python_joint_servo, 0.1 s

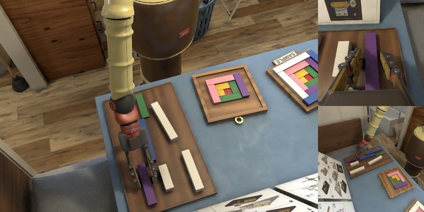R joints 50 50 30 76 -51 -26 27, 613 -539 40, 66 -26 -70, -36 -93 0, 44. Torso joints 401. Camera 966 -683 1046, -46 30 -84, 62 78 -6
arm.servo_j([0.866, 0.869, 0.520, 1.320, -0.885, -0.456, 0.472])
arm.gripper.move(0.044)
torso.move(0.401)

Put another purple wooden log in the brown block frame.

arm.gripper.move(0.020)
